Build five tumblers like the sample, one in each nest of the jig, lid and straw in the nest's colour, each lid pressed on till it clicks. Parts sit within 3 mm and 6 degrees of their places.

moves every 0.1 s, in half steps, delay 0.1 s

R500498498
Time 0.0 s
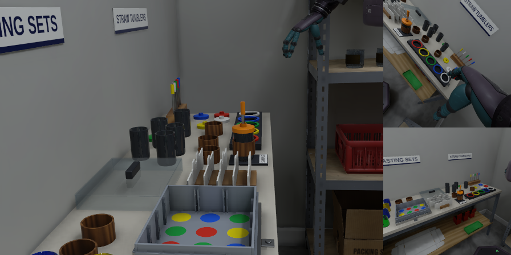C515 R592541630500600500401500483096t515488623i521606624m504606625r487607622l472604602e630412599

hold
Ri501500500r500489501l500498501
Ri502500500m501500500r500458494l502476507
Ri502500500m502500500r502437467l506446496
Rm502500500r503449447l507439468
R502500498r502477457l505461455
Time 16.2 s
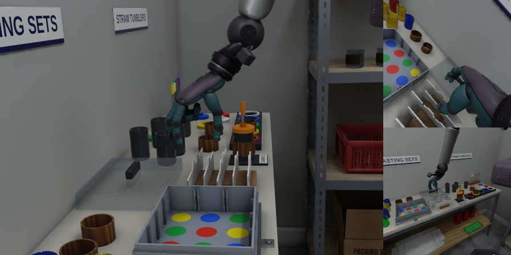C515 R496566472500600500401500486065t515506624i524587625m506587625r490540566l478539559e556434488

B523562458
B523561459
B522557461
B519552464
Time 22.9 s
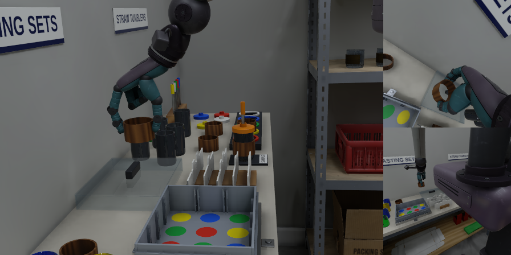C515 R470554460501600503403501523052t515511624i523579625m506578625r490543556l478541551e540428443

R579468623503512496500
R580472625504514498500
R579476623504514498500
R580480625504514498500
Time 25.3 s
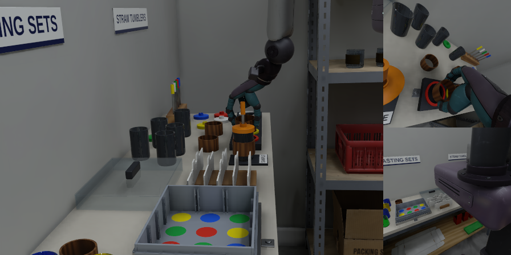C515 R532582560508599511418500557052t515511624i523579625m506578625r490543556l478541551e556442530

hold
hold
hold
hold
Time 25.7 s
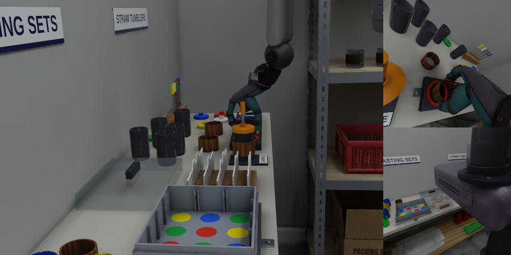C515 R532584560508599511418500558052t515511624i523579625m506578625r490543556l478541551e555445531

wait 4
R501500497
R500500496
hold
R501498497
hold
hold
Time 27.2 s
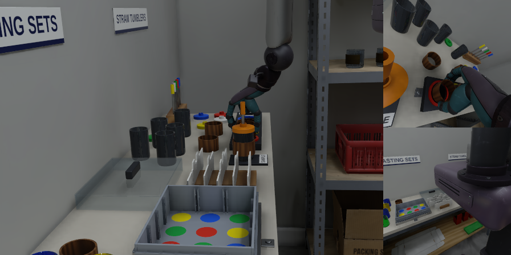C515 R531586559508599511418500558052t514512624i523579625m506579625r490543556l478542551e554447530

R499506494
R500506496494500506500
R503506501487500509500
R506506503482500514500t502516499
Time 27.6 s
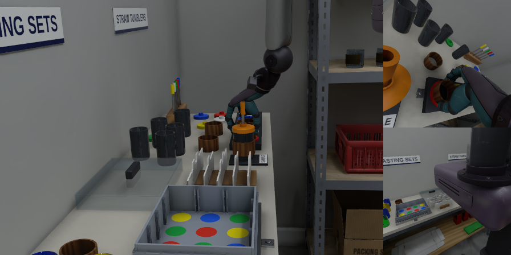C515 R531587559507599510418500558052t513512624i523579625m506579625r490543556l478542551e554448531

R507506505482500514500
R505504504486500512500
R504502503492500506500
Rt503516498
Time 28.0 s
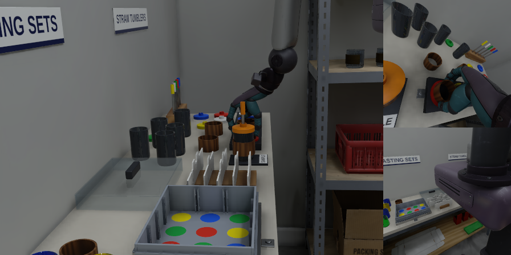C515 R532588559501600501418500558052t513511624i523579625m506579625r490543556l478542551e564449539

hold
hold
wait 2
R502496499t501508500i500496500m500496499
Rt499500500i500499500m500499500
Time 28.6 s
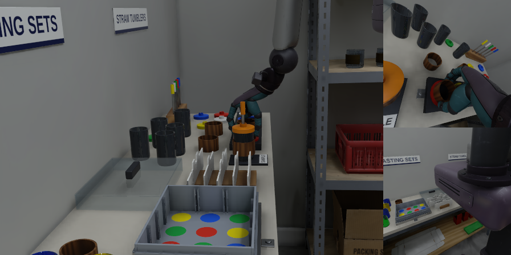C515 R532588559500600500418500558052t514511624i523579625m506579625r490543556l478542551e566450540

R502494499t500498500i500502500m500502500
R502492499t500496500i500504500m500504500
R502476499t501491500i500512500m500512500r500499502l500499501
R501456497t501488500i500515500m500515500r500496504l501498505
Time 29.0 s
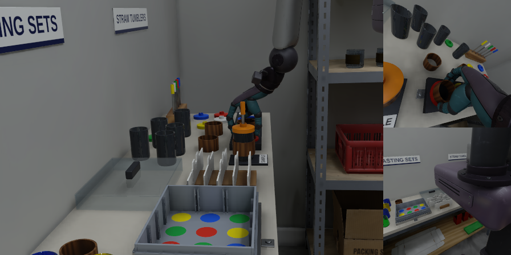C515 R532587560500600500418500558059t514508624i524582625m506582625r490543556l478542551e566449540

R499422494500496500500t501492500i500511500r500499505l500499503
R495392487500494500500r500499503l501498505
R488374473500492500500r500501504l501499504
R480372454500492500500
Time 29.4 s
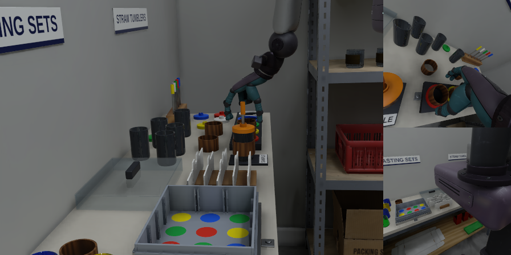C515 R531575559500600500417500556082t515498624i524595625m506595625r490541561l478540556e568439538

R466384432500490500500r500500503
R456400413500488500500r500500502l500500502
R446422395499488498500
R441442384500488500500r500499501
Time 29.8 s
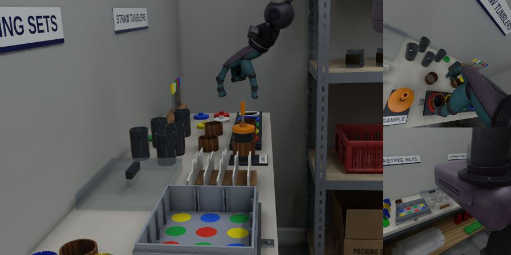C515 R525557548500600501414500552082t515498624i524595625m506596625r490541564l479539559e569422527

R437462377500488500500r500499501
R436478375500488500500
R435492374500488500500r500500501
R433500375500486500500
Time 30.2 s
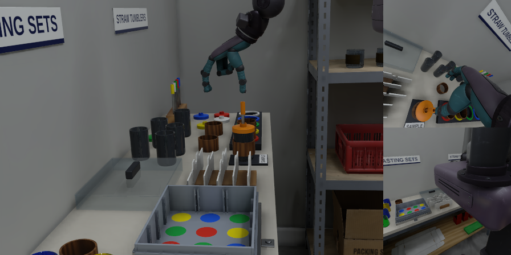C515 R515551529500600501411500546082t515498624i524595625m506596625r490540566l478539560e561414512

R432506373500486500500
R432508373498486501500
R434510372498486501500
R435512374500486500500
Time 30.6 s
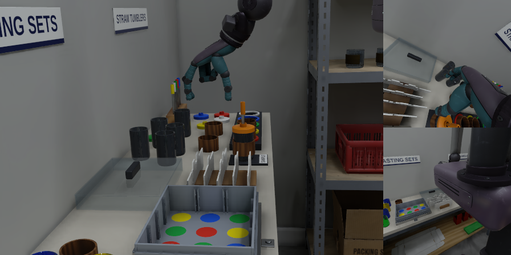C515 R504552508500600500408500539082t515498624i524595625m506596625r490540566l478539560e551414497

R435512374500486500500
R432512373500486500500
R432510373500486500500
R433510375500486500500
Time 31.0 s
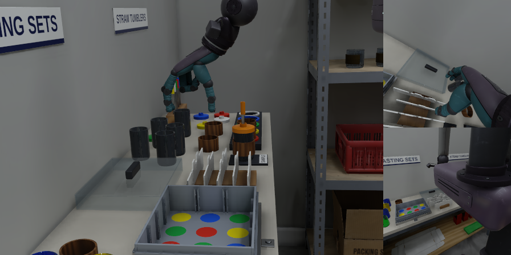C515 R492554488500600500405500532082t515498624i524595625m506596625r490540566l478539560e544417480

R435510374500486500500
R435510374498486501500
R432510373498486501500
R433510375499486503500
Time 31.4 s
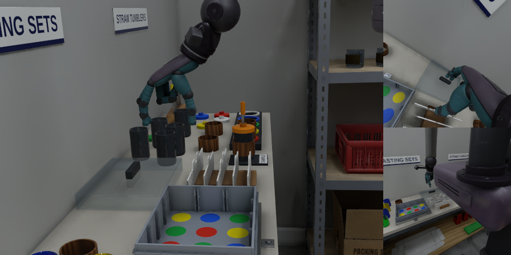C515 R481556468501600500403501524082t515498624i524595625m506596625r490540566l478539560e540421462

R433510375501486502500
R435512374501486502500
R433510375500486500500
R433510375500488500500
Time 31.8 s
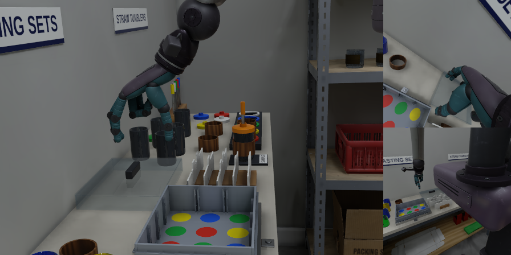C515 R470558447500600500401500517082t515498624i524595625m506596625r490540566l478539560e540428444

R433512375498488501500
R433516375499488503500
R435526378499488503500
R437538382501488502500
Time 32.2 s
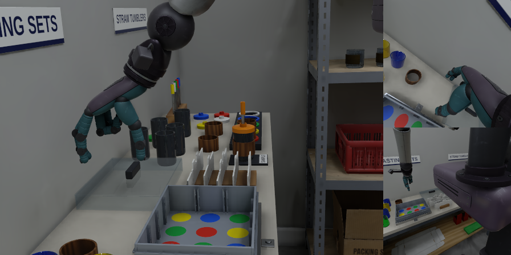C515 R459561427500600500400500510082t515498624i524595625m506596625r490540566l478539560e543439425

R444560391500490500500
R454580405500490500500
R468594431498490501500
R481594456
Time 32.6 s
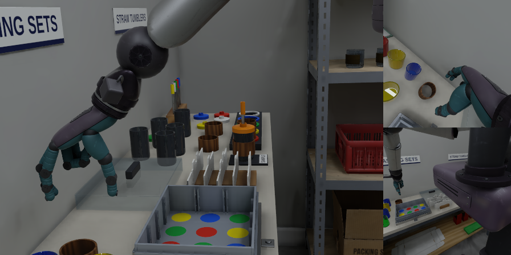C515 R450571410501600500400501504082t515498624i524595625m506596625r490540566l478539560e546459412

R491578480499494503500
R498558492
R499534498
hold
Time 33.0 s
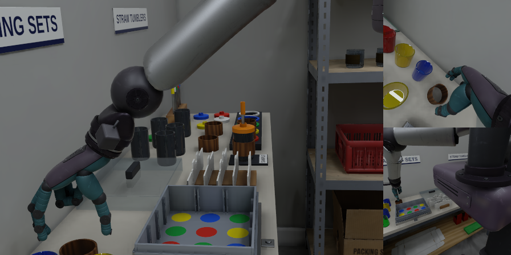C515 R448583405500600500400500501082t515498624i524595625m506596625r490540566l478539560e545475412

hold
hold
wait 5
R505496504
hold
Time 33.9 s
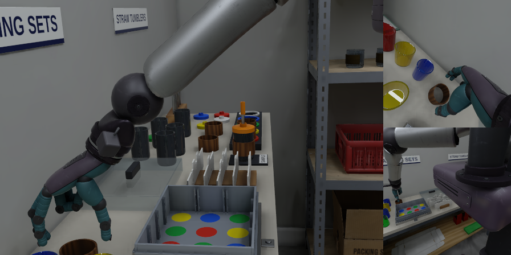C515 R447585405500600500400500500082t515498624i524595625m506596625r490540566l478539560e544478413

hold
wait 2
R502506504t500505500i500495500m500495500
R503516505
R505528504t500505500i500495500m500495500
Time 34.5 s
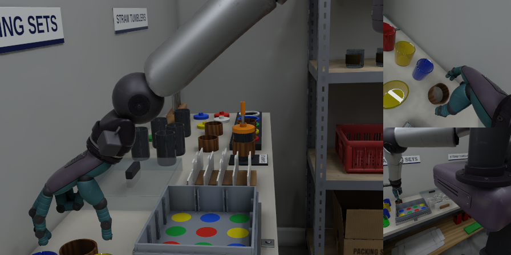C515 R448585405500600500400500500080t515499624i524594625m506595625r490540566l478539560e544477413

R505534504t500505500i500495500m500495500
R504534503t500505500i500495500m500495500
R503528501t500505500i500495500m500495500
R503520501t500504500i500495500m500495500
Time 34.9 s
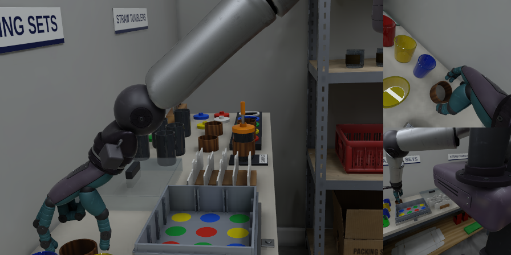C515 R448590406500600500400500500066t515506624i524587625m506588625r490540566l478539560e544482414

R503512501t500504500i500495500m500495500
Rt500504500i500495500m500495500
Rt500504500i500495500m501495500
Rt500499500i501500500m501495500
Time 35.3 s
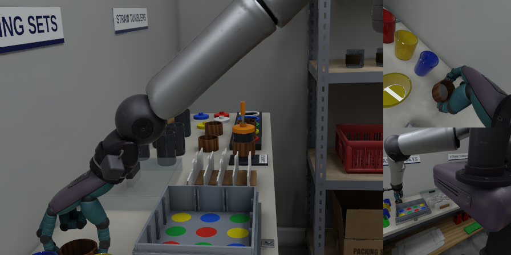C515 R448593406500600500400500500056t515510624i524581625m506582625r490540566l478539560e544485414

Rt500501500i500499500m500499500
Rt500507500i500497500m500498500r500500499l501500499
Rt501514499i499494500m500496499r500500497l501500497
Rt501516498i499493499m500494498
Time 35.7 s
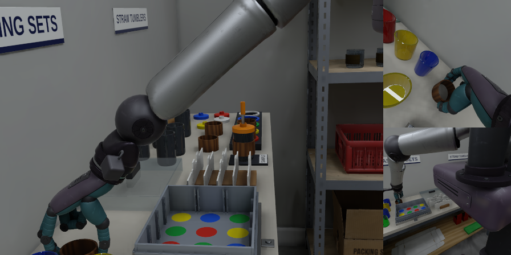C515 R448593406500600500400500500054t515511625i524580625m506580626r490540566l479539559e544485414

Rr500500497l501500497
Rt501515498i499491499m500492498r500500497l501500497
hold
Rr500500497l500500498
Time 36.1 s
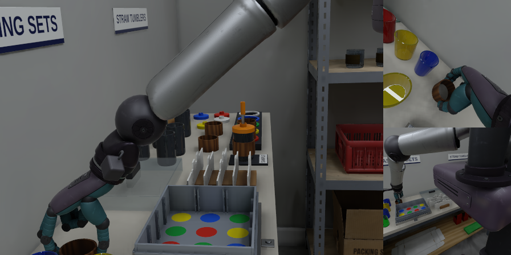C515 R448593406500600500400500501052t515512624i524579625m506579625r490540561l479539555e544485414

Rr500500497l500500498
R503488505
R505470509r500501498l500501498
R516450526
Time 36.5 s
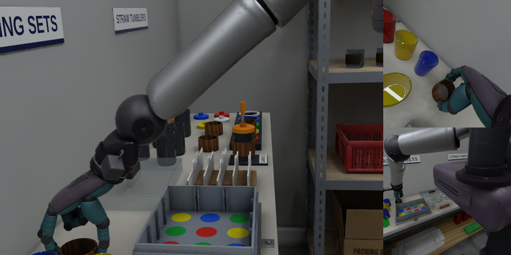C515 R448592406500600500400500501052t515512624i524579625m506579625r491540559l479539553e544485414

R533436550
R552434577r499501499l500501499
R565438592
R571444600
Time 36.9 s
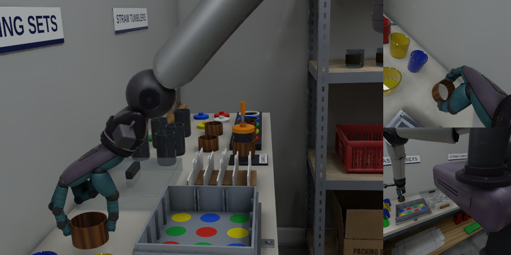C515 R453583414499600500400499501052t515512624i524579625m506579625r490541557l479541552e541469416

R575448603r500501499l500501499
R575452603e465392634
R576452605499498498500e476404638
R574454605e486418635
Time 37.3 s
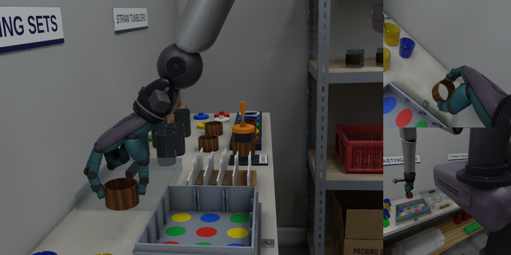C515 R464575431499600500400499501052t515512624i524579625m506579625r490542556l478542551e535448434

R574454605e496426629
R574454605
R572456606
R570458601
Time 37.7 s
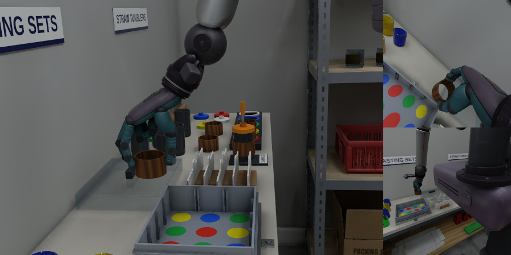C515 R476568448500600500400500500052t515512624i524579625m506579625r490542556l478542551e533435456

R561464590
R550470573
R538478555
R526484536
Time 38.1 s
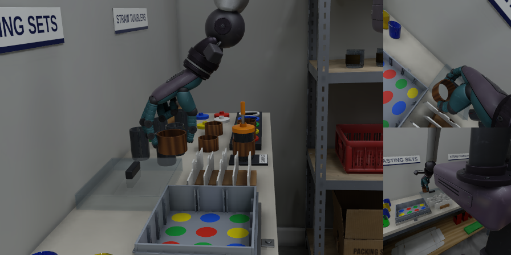C515 R485562462500600500400500500052t515512624i524579625m506579625r490542556l478542551e536427472

hold
hold
hold
hold
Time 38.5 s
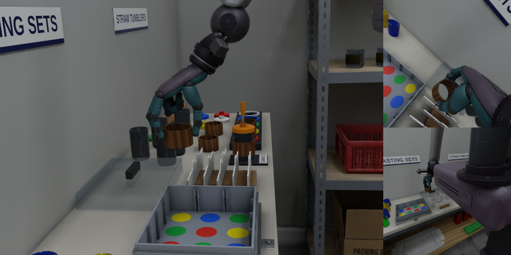C515 R487561465500600500400500500052t515512624i524579625m506579625r490542556l478542551e538425477

B500499500
B500494500
B500484500
B500471501
B500459501
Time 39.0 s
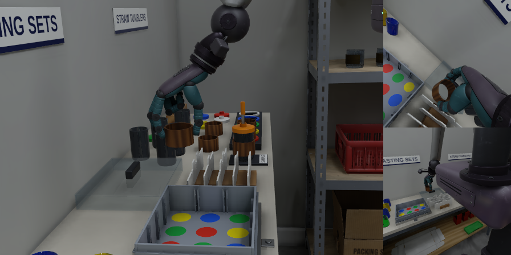C515 R488561468500600500400500500052t515512624i524579625m506579625r490542556l478542551e538425479

B500449501
B500442500
B500437501
B501434501
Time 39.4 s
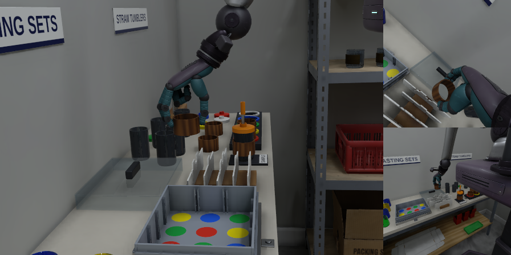C515 R492561491500600500400500500052t515512624i524579625m506579625r490542556l478542551e542424499

B501433501
B500434501
B500438501
B500443501
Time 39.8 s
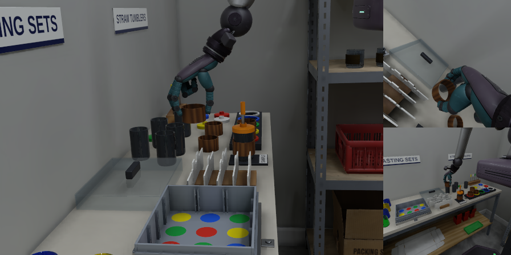C515 R496561518500600500400500500052t515512624i524579625m506579625r490542556l478542551e546425527

B500451501
B500460501
B500471500
B500482500
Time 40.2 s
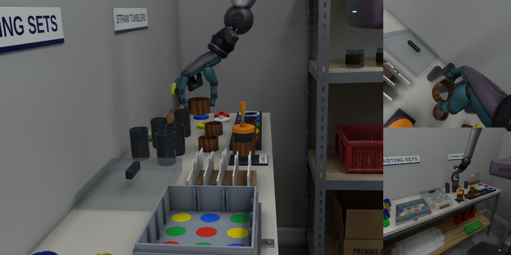C515 R499561538500600499400500499052t515512624i524579625m506579625r490542556l478542551e549425548

hold
hold
hold
hold
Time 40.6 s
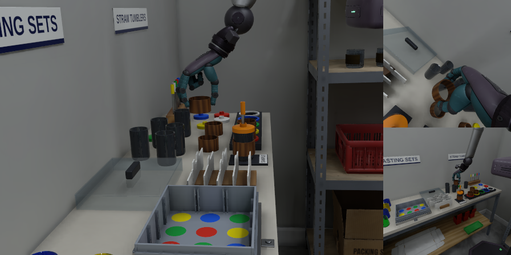C515 R499561540500600500400500499052t515512624i524579625m506579625r490542556l478542551e550425552

hold
R516502521500502500500
R529506543502504499500
R550514575502508499500
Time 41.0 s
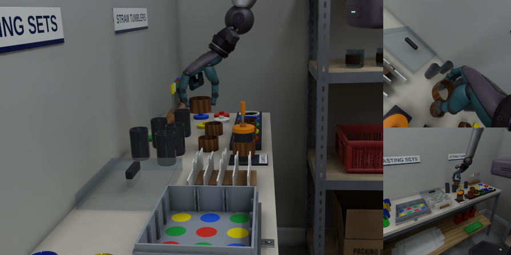C515 R500561541500600500400500500052t515512624i524579625m506579625r490542556l478542551e550425552

R565518599504510500500
R578522615506514499500
R582524622506514499500
R584524623508516498500
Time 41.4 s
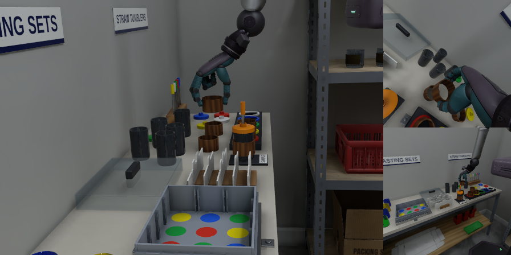C515 R510564557501600503400500506052t515512624i524579625m506579625r490542556l478542551e551425562

R584524623508516498500i500492499m499493499r500501500
R584524623509518500500
R583526624509518500500
R582532622509518500500
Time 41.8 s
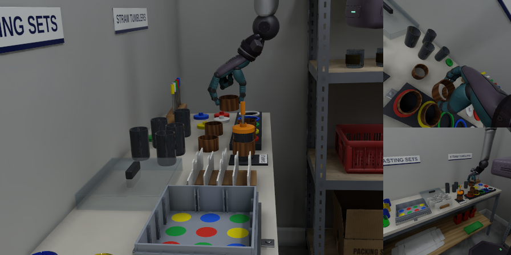C515 R523568577502600507401501515052t515512624i525579625m505579625r490543556l478542551e553428574

R579538617511516499500
R570554599508514498500
R552566574508510498500
R533566546506508499500
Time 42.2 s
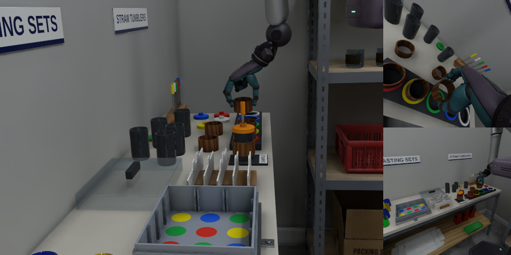C515 R535575595503599511403500523052t515512624i525579625m505579625r490543556l478542551e556434587

R516556523
R507534510
R504516503
hold
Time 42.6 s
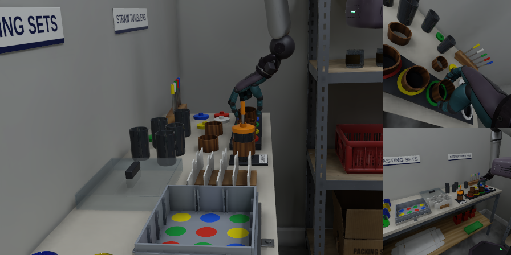C515 R538584599504599513403500526052t515512624i525579625m505579625r490543556l478542551e554445591

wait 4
R502500499
hold
R503504496
R502510495501500502500
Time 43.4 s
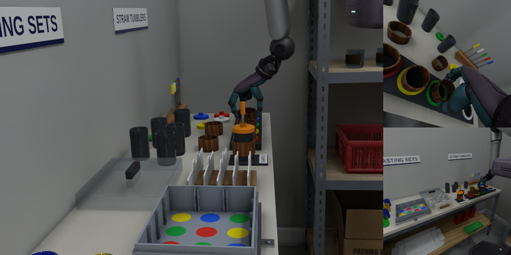C515 R538584600504599514403500526052t515512624i525579625m505579625r490543556l478542551e554446591

R502512495
R499512494
R499508494
R501506493
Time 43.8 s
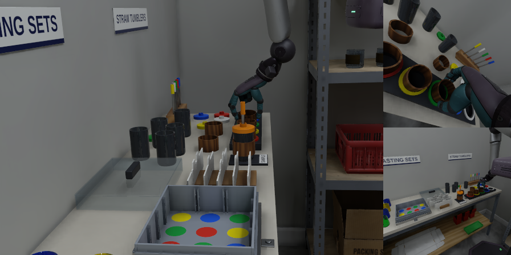C515 R538586599503599514403499526052t515512624i525579625m505579625r490543556l478542551e553448591

R503504496492500502500
R503506501486500503500
R503506505478500505500
R505508509479500507500
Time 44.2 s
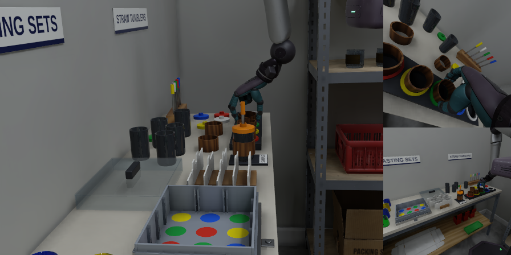C515 R538587598502599510404500526052t514512624i525579625m505579625r490543556l478542551e554449593

R504506507482500505500
R505504504
hold
hold
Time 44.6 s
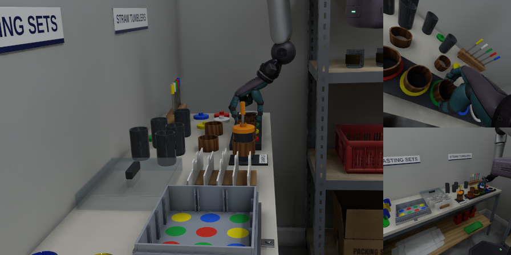C515 R538588599500600501404500526052t515512624i525579625m505579625r490543556l478542551e560449601

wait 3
R503498501t501508500i499496500m501497500
Rt499500500i500499500m500499500
R503496501t500498500i500502500m500502500
R500492500t500496500i500504500m499504500
R500476500t500491500i500512500m500512500r500499502l500499501
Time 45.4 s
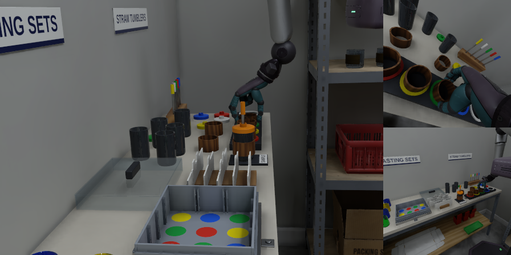C515 R538588599500600500404500526055t514510624i525580625m505580625r490543556l478542551e560449602

R496456493t500487500i499515500m501515500r500500504l501497503
R479444468500502500500t500491500i499511500m501511500r500498506l500499504
R454442438500504500500t501496500r500499503l500499503
R431456407500506500500r500497504l500499506
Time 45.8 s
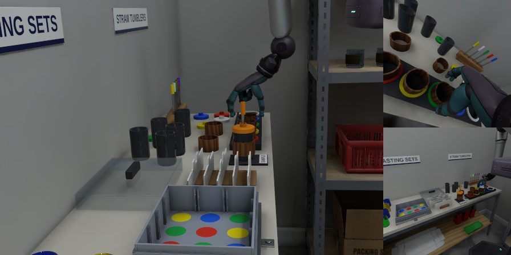C515 R537583598500600500404500527081t514499624i524595626m506594626r490542560l478540553e561444600

R419472391500506500500r500498503
R414488382500506500500r500499503
R410496380500506500500r500500502e443498381
R412504379500506500500
